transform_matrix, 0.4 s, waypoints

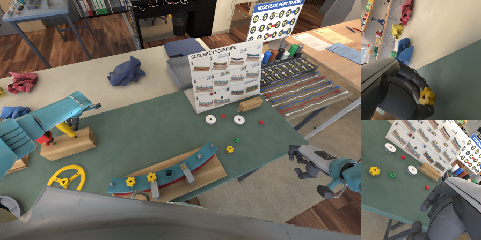R 321 -350 143, 0 0 -100, 99 17 0, 13, tips 17 27 106, 17 67 108, 7 44 74. L 411 590 27, -39 16 -91, -32 -95 -3, 20, tips 14 -29 124, 25 -66 126, 6 -61 124. Base. Camera 102 10 649, 57 8 -82, 14 -99 0
right matrix: -0.172 0.985 0.003 0.321 0.985 0.172 0.000 -0.350 -0.001 0.003 -1.000 0.143; gripper: 0.013; thumb: 0.017 0.027 0.106; index: 0.017 0.067 0.108; middle: 0.007 0.044 0.074
left matrix: 0.864 -0.316 -0.391 0.411 -0.273 -0.948 0.162 0.590 -0.422 -0.033 -0.906 0.027; gripper: 0.020; thumb: 0.014 -0.029 0.124; index: 0.025 -0.066 0.126; middle: 0.006 -0.061 0.124
base: 0.000 0.000 0.000

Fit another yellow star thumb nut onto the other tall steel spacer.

right middle: 0.007 0.044 0.073
left matrix: 0.850 -0.366 -0.378 0.407 -0.322 -0.930 0.176 0.551 -0.416 -0.028 -0.909 0.094; gripper: 0.005; thumb: 0.018 -0.049 0.118; index: 0.023 -0.052 0.122; middle: 0.006 -0.055 0.122
